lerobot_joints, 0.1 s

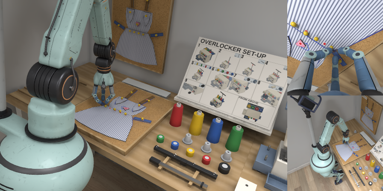R joints -11 17 135 -4 20 -82, 308 64 40, -1 0 -100, -13 99 0, 18, tips 0 -17 147, 15 8 147, -15 9 147. Torso joints 262. Base. Camera -524 -574 668, 78 40 -49, 50 -86 9
{"j1.pos": -10.8, "j2.pos": 17.1, "j3.pos": 135.3, "j4.pos": -4.4, "j5.pos": 19.6, "j6.pos": -82.5, "grip.pos": 13, "thumb_x.pos": 0.0, "thumb_y.pos": -17.2, "thumb_z.pos": 146.7, "index_x.pos": 14.7, "index_y.pos": 8.3, "index_z.pos": 146.8, "middle_x.pos": -15.1, "middle_y.pos": 9.0, "middle_z.pos": 146.8, "t1.pos": 261.9, "forward.pos": 0.0, "left.pos": 0.0, "turn_left.pos": 0.0}

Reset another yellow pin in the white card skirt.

{"j1.pos": -8.7, "j2.pos": 16.6, "j3.pos": 135.4, "j4.pos": -3.6, "j5.pos": 20.0, "j6.pos": -86.2, "grip.pos": 13, "thumb_x.pos": 0.0, "thumb_y.pos": -16.9, "thumb_z.pos": 146.4, "index_x.pos": 14.8, "index_y.pos": 8.4, "index_z.pos": 146.4, "middle_x.pos": -14.5, "middle_y.pos": 8.6, "middle_z.pos": 146.5, "t1.pos": 261.9, "forward.pos": 0.1, "left.pos": 0.0, "turn_left.pos": 0.0}
